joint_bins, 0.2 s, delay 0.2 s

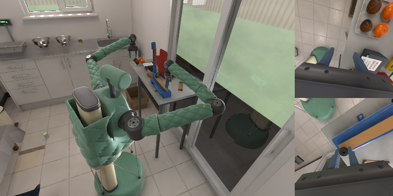R joints 104 32 -79 118 110 -100 -58, 581 -8 114, 0 0 -100, 55 84 0, 25. L joints 129 77 -105 97 -79 112 -86, 651 638 163, 0 0 -100, 96 -28 0, 60. Torso joints 489. Base. Camera -304 -828 885, 50 62 -61, 79 -62 2

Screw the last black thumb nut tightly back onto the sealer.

127 128 128 129 127 129 128 45 128 128 128 128 128 128 128 140 128 128 128 128
